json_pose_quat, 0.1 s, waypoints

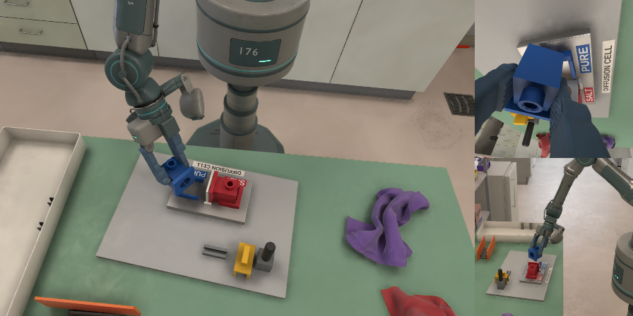R 547 -203 100, 36 34 -87, -69 72 0, 41. Camera 970 -149 760, -56 9 -83, 6 100 7
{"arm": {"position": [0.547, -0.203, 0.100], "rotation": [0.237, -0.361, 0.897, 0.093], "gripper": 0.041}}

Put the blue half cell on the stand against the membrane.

{"arm": {"position": [0.545, -0.192, 0.100], "rotation": [0.223, -0.472, 0.844, 0.124], "gripper": 0.030}}
